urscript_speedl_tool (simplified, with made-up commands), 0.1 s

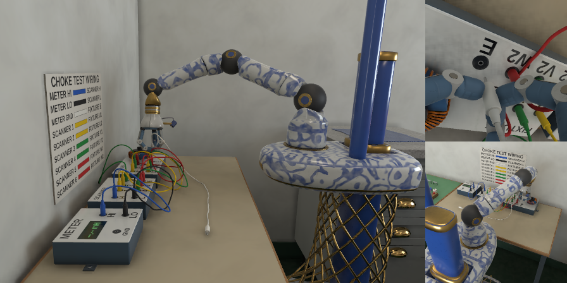R -229 313 1220, 1 98 -22, -4 -22 -98, 6, tips 0 -20 132, 7 3 130, -5 2 130. Base. Camera 1210, 1 21 98, 100 -3 0

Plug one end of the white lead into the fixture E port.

speedl(in_tool([-0.002, -0.008, 0.048, 0.00, 0.00, 0.00]), a=5)
rq_move(255)
set_thumb([0.000, 0.000, 0.000])
set_index([0.000, 0.000, 0.000])
set_middle([0.000, 0.000, 0.000])
set_base([0.000, 0.000, 0.00])
